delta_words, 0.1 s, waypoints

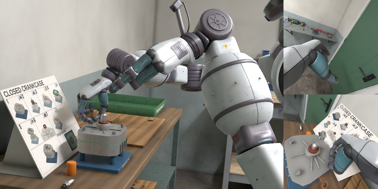R -159 395 1605, 1 100 -1, -89 0 -46, 0, tips 25 46 133, 30 70 136, 9 54 85. L -34 148 999, -78 61 14, 14 -4 99, 68, tips 21 2 153, 21 -118 155, 9 -54 93. Base. Camera 1380, 1 17 99, 100 -7 0

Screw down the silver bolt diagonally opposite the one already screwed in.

R right 2 near 1 cw 13 open 1t501513493i500485491m500500497 L down 1 near 1 tipaway 0 close 1t500499500i500501501m500500500 B500500500
